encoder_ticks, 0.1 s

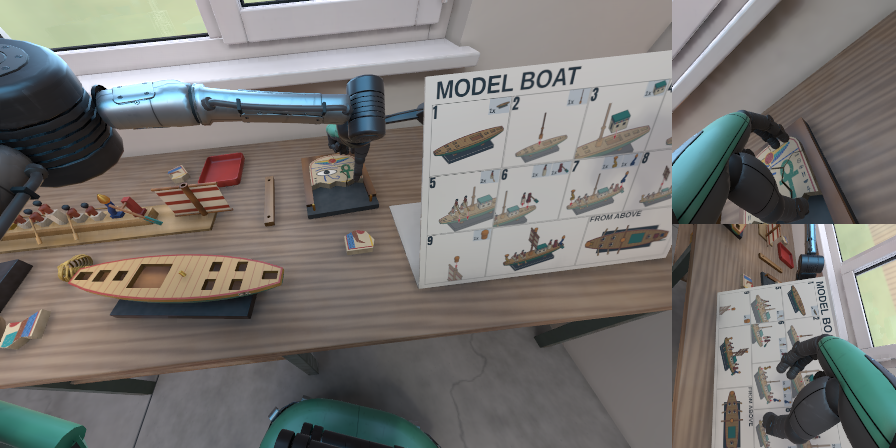R joints 73 114 -28 121 136 -69 -59, 422 -339 246, 33 -11 -94, 34 94 2, 49, tips 15 15 124, 24 78 125, 6 79 125, -10 41 66, -22 39 59. L joints 120 26 -105 95 51 -80 94, 659 75 54, 15 8 -99, -93 -32 -17, 69, tips 15 -5 124, 24 -89 125, 7 -89 126, -10 -41 62, -21 -39 58. Torso joints 107. Base. Camera 225 17 366, 61 16 -77, 18 -98 -6
2883,3342,1729,3420,3600,1267,1377,49,15,15,124,24,78,125,6,79,125,-10,41,66,-22,39,59,3409,2347,852,3129,2633,1133,3116,69,15,-5,124,24,-89,125,7,-89,126,-10,-41,62,-21,-39,58,107,0,0,2048

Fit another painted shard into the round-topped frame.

2883,3342,1730,3421,3600,1267,1378,49,15,15,124,24,78,125,6,79,125,-10,41,66,-21,40,59,3427,2407,857,3183,2615,1133,3109,71,15,-4,124,24,-90,125,7,-90,126,-10,-41,63,-21,-39,58,107,0,0,2048
